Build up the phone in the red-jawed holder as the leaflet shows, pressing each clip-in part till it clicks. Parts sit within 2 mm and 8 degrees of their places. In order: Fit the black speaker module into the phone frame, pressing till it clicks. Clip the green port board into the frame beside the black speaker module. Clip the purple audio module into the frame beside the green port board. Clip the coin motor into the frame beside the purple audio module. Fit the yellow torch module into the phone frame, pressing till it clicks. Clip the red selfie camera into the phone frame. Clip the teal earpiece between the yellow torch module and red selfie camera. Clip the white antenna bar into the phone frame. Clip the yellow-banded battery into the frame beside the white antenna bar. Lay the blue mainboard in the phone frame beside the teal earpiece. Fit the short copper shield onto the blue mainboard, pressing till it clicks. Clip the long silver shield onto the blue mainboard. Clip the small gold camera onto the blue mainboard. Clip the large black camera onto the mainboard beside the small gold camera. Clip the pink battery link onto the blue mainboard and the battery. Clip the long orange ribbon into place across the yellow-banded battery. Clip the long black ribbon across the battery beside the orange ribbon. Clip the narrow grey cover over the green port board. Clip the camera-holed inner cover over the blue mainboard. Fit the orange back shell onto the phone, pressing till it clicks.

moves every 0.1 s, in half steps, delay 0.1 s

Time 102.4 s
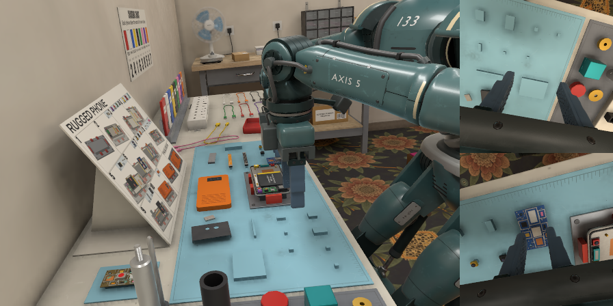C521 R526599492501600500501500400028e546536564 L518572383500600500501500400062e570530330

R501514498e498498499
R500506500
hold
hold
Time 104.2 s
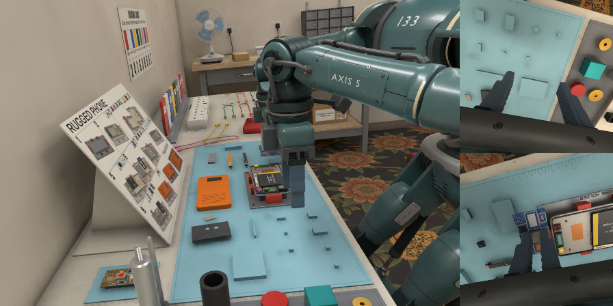C521 R519590478500600501501501400012e537533554 L518572383500600500501500400062e570530330

R470512431
R482520460
R491516482
hold
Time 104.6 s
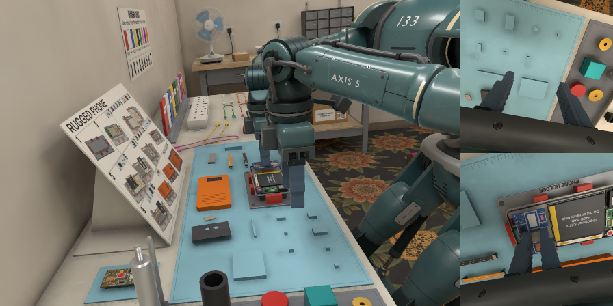C521 R514593465501600500501500400012e530535538 L518572383500600500501500400062e569530330

hold
hold
hold
R500506500
R500510500500498500500
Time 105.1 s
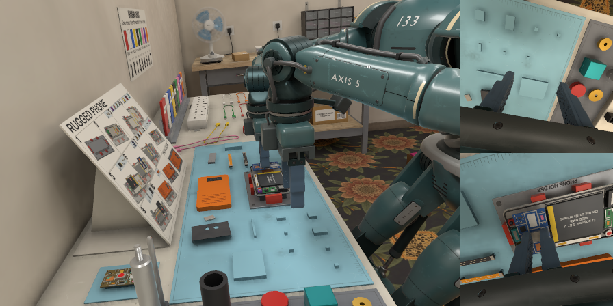C521 R514593465500600500501500400012e530535538 L518572383500600500501500400062e570530330

R500510500
R500508500
R500506500
R499506502
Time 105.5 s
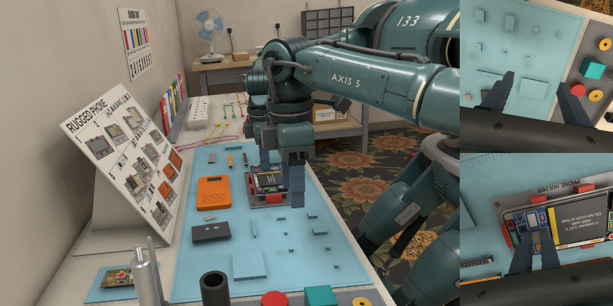C521 R514595465500600500502500400012e530536538 L518572383500600500501500400062e570530330

hold
R500504500500500500504
hold
hold
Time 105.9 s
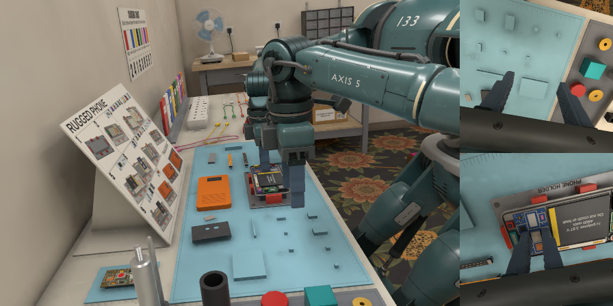C521 R514596465500600500502500400016e530536538 L518572383500600500501500400062e570530330

hold
R500490500
R503480505
R510472533
R521470564500500500513
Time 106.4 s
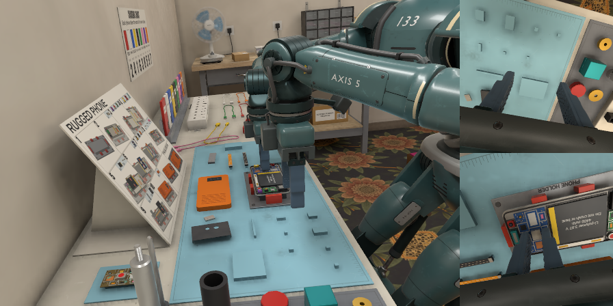C521 R514593466500600500502500400016e531534541 L518572383500600500501500400062e570530330

R531482590
R536496607
R537500611
R537500611
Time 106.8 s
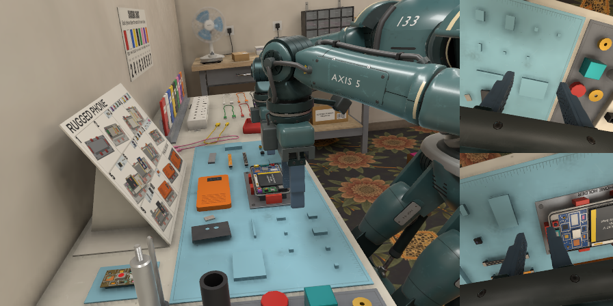C521 R520590483500600500502500400029e539533556 L518572383500600500501500400062e570530330

R537502611
R539504612
R539506612
R535514604
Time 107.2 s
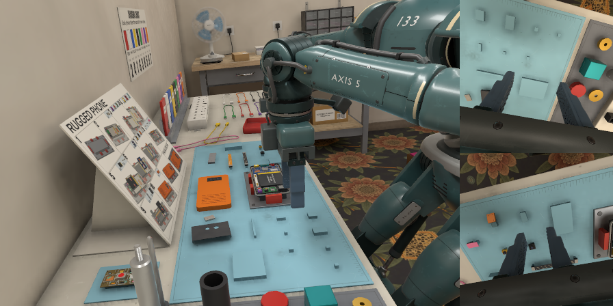C521 R529590510500600499502499400029e565530580 L518572383500600500501500400062e570530330

R522532568
R510544528e524500510
R502532507503502499500
hold
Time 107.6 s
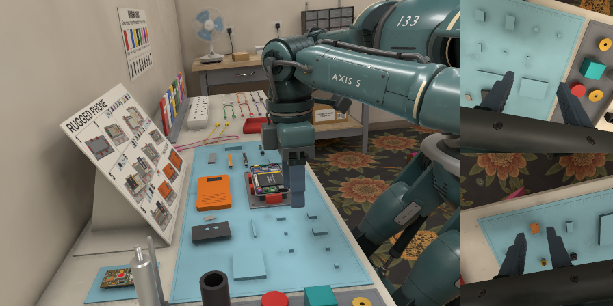C521 R534597523501600499502499400029e574529585 L518572383500600500501500400062e570530330

hold
hold
R502502501500498519497
R504504501500496538500
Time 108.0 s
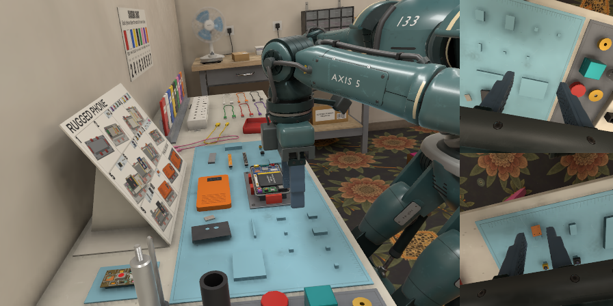C521 R533597523499600500502500400029e574530585 L518572383500600500501500400062e570530330

R506504502498496550500
R504502499497496541500
R503498499498498518500
hold
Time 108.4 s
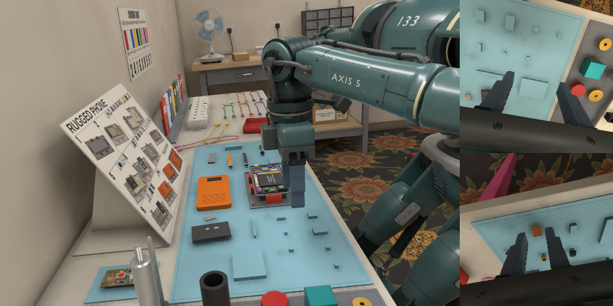C521 R535598523469595498505500400026e586529588 L518572383500600500501500400062e570530330

R498500499
hold
hold
R500502500 L500496500e503488497
Re498490499 L500486500e501480498
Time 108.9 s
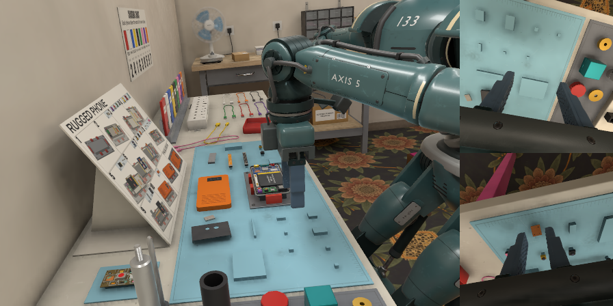C521 R534598523469595498505500400026e585529588 L518572383500600500501500400062e570529330

Re496484499 L500478500e500476500
R500502500e492478497 L500474500e500472500
Re491476497 L500468500e500466500
Re491474497 L500464500e500464500
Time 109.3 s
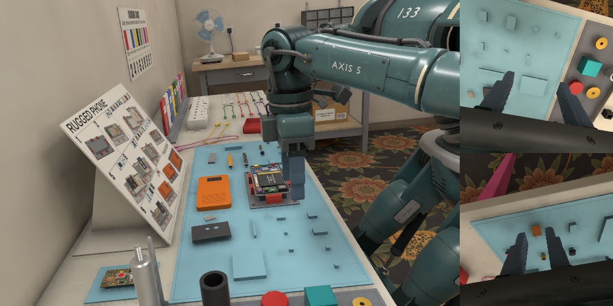C521 R535598523470595498505500400026e584526588 L518568383500600500501500400062e570525330

Re491474497 L500462500e500464500
R500500500e491476497 L500466500e500464500
Re492480497 L500470500e500468500
R500498500e494484498 L500474500e500474500
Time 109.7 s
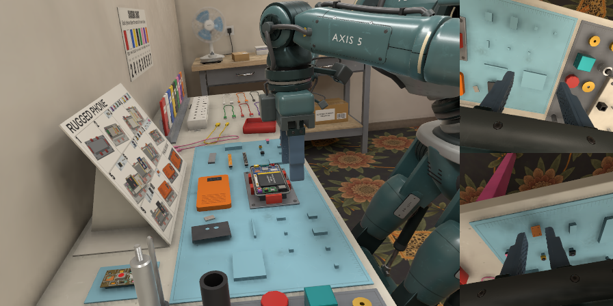C521 R534598523470595498505500400026e582519587 L518559383500600500501500400062e570515330

Re496488499 L500482500e500484500
L500492500e500492500
hold
hold
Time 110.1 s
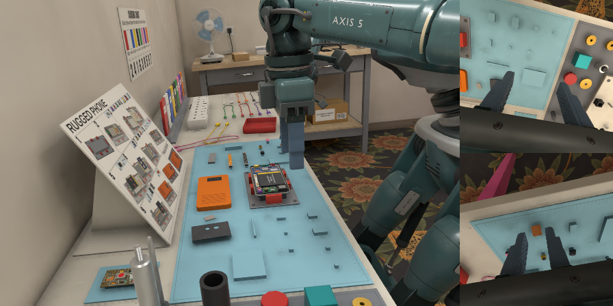C521 R534598523469595498505500400026e581518587 L518556383500600500501500400062e570513330

L500498500
hold
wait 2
Re510512501
hold
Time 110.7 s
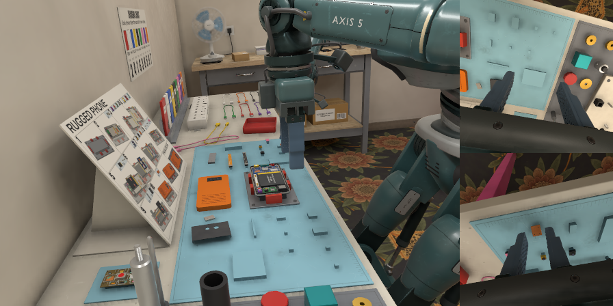C521 R534598523469595498505500400026e582519587 L518556383500600500501500400062e570513330

Re513518500
Re515520501
Re515518501
Re513516500
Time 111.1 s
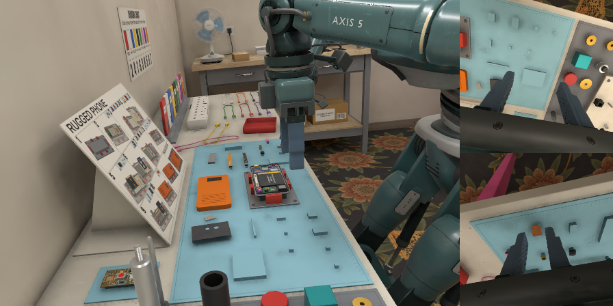C521 R534598523470595498505500400026e585522587 L518556383500600500501500400062e570513330

Re513520498
Re515520499
Re515520499
Re515520499
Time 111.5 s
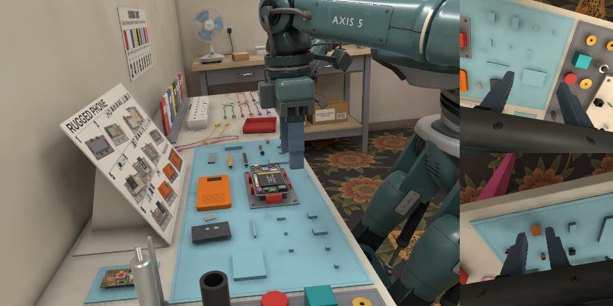C521 R534598523470595498505500400026e588527586 L518556383500600500501500400062e570513330

Re515520499
Re516522497
Re518526496
Re521532492
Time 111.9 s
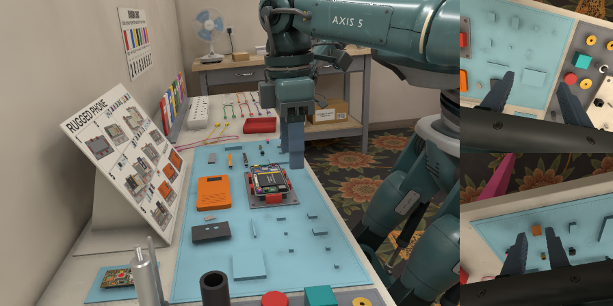C521 R534598523470595498505499400026e590530586 L518556383500600500501500400062e570513330

Re523532493
Re524534491
R499500502500500500503e527538488
R501502503500500506500e528522492
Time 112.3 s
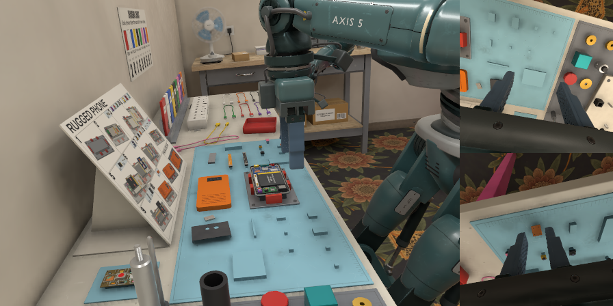C521 R534598523469595498505499400027e597539583 L518556383500600500501500400062e570513330

R500504500499500515494
R498504499499500521500
R498506499499500521500e525494502
R499504497499500521500
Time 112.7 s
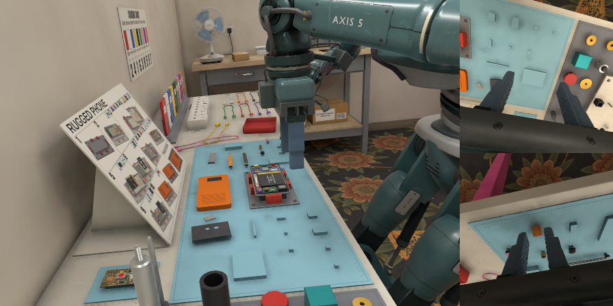C521 R534599523459591497505499400023e602538584 L518556383500600500501500400062e570513330

R499504496499500521500e559538480
R499502502500500513500e564550471
R503502505501502504500
hold
